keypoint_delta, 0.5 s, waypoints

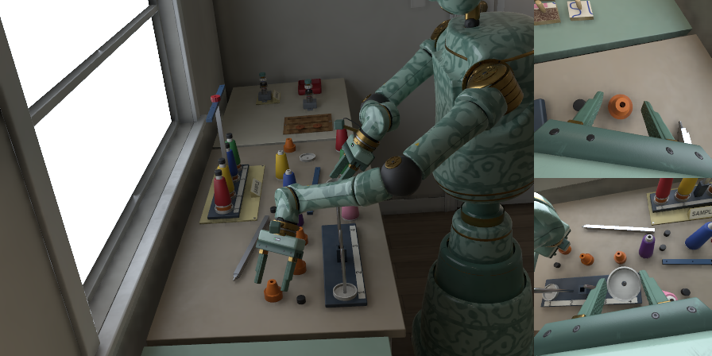R 108 759 1456, -62 78 -4, -8 -1 100, 57. L -86 893 1202, -33 79 -52, -84 1 54, 67. Base. Camera 936, -5 45 89, 99 11 0

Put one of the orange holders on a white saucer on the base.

R498536501500498503500499493 L501518500519500488479500513
